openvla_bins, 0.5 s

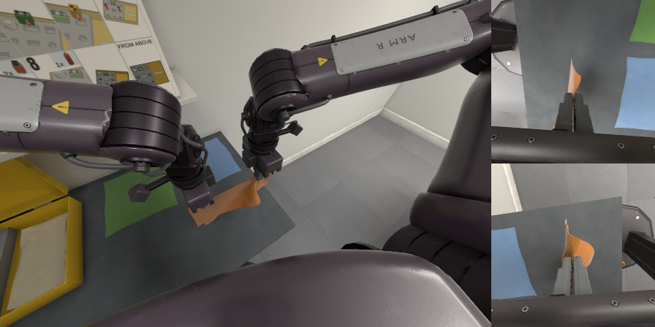R 38 33 476, 0 62 79, 49 69 -54, 2. L -112 99 424, 0 61 79, -49 -69 53, 2. Base. Head -15 52. Camera 598, 0 -61 -79

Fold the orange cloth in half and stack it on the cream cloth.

128 128 128 128 128 128 7 128 128 128 128 128 128 6 128 128 128 128 128
